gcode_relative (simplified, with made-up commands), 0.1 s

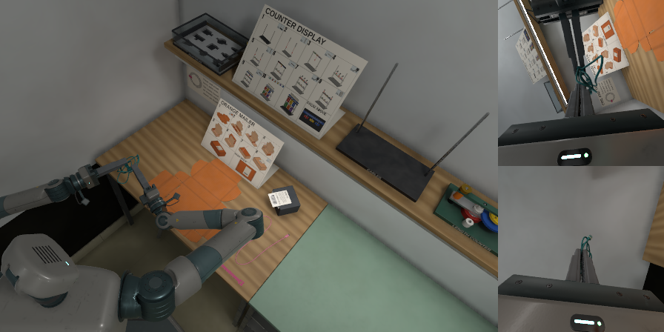R 612 -55 1142, 78 58 24, 19 14 -97, 5. L 629 -11 1157, 57 -82 -1, 22 16 -96, 2. Base. Camera -154 -392 2308, 57 -10 -82, -1 -99 11

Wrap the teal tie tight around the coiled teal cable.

T1 G91 G1 X0.0 Y0.0 Z0.0 A0.0 B0.0 C0.0 S0.0
T2 G91 G1 X1.4 Y1.0 Z-0.1 A0.0 B0.0 C0.0 S3.1
